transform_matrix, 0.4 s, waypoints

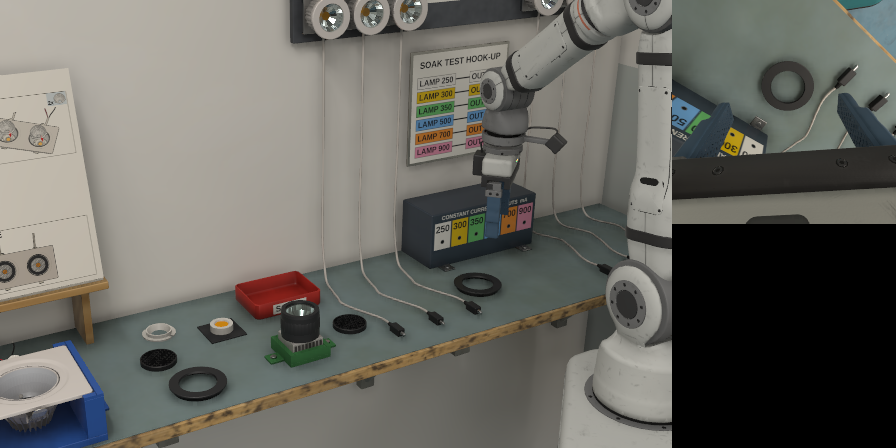R 307 -271 131, 0 0 -100, 5 100 0, 99. Camera 183 1211 724, 24 -89 -38, -96 -27 0
matrix: -0.999 0.048 -0.001 0.307 0.048 0.999 0.000 -0.271 0.001 0.000 -1.000 0.131; gripper: 0.099

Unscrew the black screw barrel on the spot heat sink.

matrix: -0.826 0.564 -0.003 0.356 0.564 0.826 -0.002 -0.211 0.001 -0.003 -1.000 0.133; gripper: 0.090
